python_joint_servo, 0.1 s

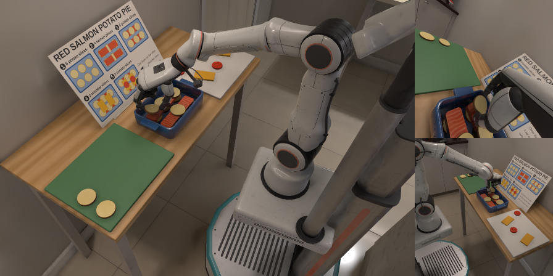R joints 16 -3 123 44 45 -101, 580 -10 77, 16 3 -99, 82 55 15, 31, tips 21 31 176, 22 104 178, 9 62 97, -14 58 86, -31 57 78. Torso joints 391. Base. Camera 97 678 909, 23 -59 -77, -92 -39 3
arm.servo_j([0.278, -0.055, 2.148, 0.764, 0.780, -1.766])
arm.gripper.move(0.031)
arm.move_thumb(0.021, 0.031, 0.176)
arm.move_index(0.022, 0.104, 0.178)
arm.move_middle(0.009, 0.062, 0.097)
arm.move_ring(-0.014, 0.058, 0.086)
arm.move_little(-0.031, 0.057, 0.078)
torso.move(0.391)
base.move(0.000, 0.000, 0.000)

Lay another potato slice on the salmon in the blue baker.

arm.servo_j([0.273, -0.036, 2.162, 0.783, 0.747, -1.785])
arm.gripper.move(0.016)
arm.move_thumb(0.022, 0.034, 0.176)
arm.move_index(0.021, 0.100, 0.178)
arm.move_ring(-0.014, 0.059, 0.086)
arm.move_little(-0.030, 0.056, 0.079)
